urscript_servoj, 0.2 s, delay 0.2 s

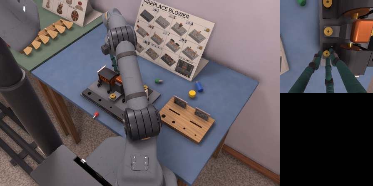R joints -36 -17 57 57 -22 79 -104, 482 480 52, 0 0 -100, -72 -69 0, 31. Torso joints 685. Base. Camera -145 -198 940, 49 43 -76, 63 -78 -3
servoj([-0.6254, -0.2920, 0.9965, 0.9864, -0.3833, 1.3701, -1.8071])
rq_move(193)
set_torso([0.685])
set_base([0.000, 0.000, 0.0000])

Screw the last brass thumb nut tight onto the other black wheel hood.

servoj([-0.5794, -0.3541, 1.0197, 0.9578, -0.3884, 1.3828, -2.6193])
set_base([0.000, 0.000, -0.0001])
